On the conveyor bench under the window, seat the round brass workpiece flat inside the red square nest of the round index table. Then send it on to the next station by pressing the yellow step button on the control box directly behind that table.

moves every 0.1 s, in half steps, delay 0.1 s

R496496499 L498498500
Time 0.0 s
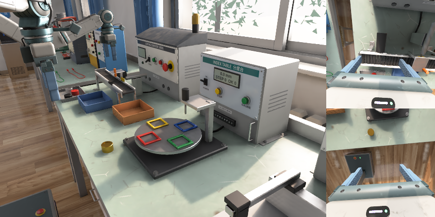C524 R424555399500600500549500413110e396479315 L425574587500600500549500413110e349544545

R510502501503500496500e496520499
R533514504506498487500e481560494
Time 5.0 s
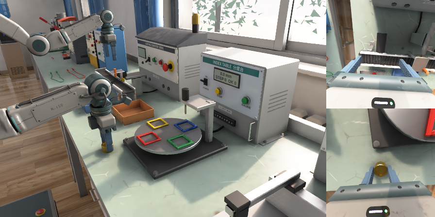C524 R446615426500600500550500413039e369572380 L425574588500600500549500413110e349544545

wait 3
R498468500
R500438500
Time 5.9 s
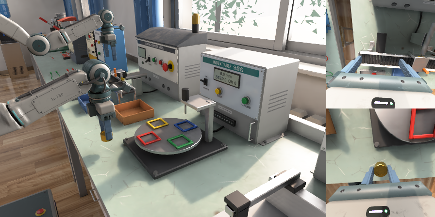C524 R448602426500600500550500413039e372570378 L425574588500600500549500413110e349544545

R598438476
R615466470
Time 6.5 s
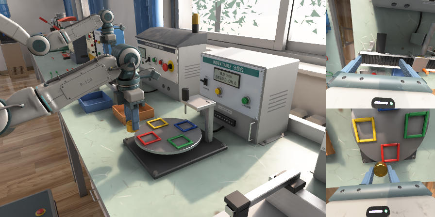C524 R473593419499600500550501413039e393561378 L425574587500600500549500413110e349544545

R561496484
R531496492
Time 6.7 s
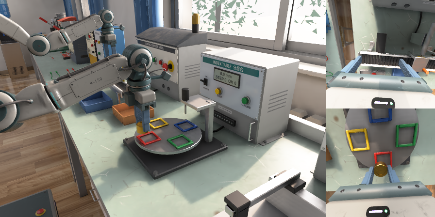C524 R479593418499600500549501413039e398558380 L425574587500600500549500413110e349544545

hold
hold
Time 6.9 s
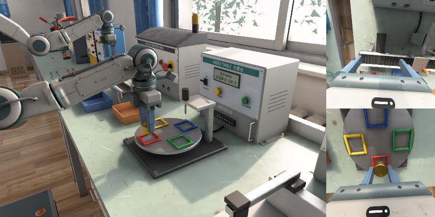C524 R483593417500600500549500413039e401556381 L425574587500600500549500413110e349544545

hold
hold
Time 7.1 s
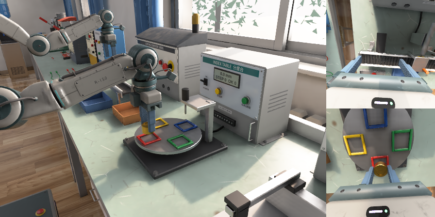C524 R483593417500600500549500413039e401556381 L425574587500600500549500413110e349544545

R498508500
R496520500498498500500
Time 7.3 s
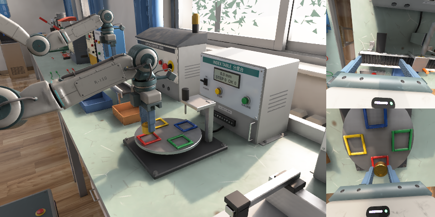C524 R483593417500600500549500413039e401556381 L425574587500600500549500413110e349544545

R496528500
R494528501
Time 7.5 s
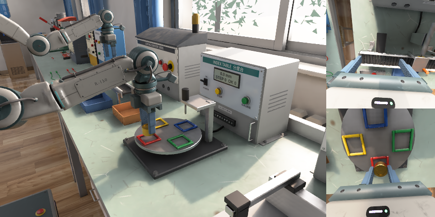C524 R483595416500600500550500413039e401556381 L425574587500600500549500413110e349544545

R496524500
R496518500
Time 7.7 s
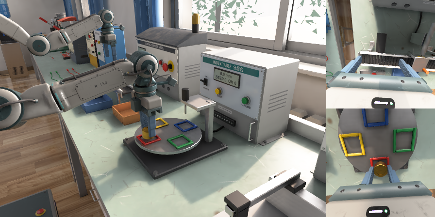C524 R483598416500600499550499413039e400557382 L425574588500600500549500413110e349544545

hold
hold
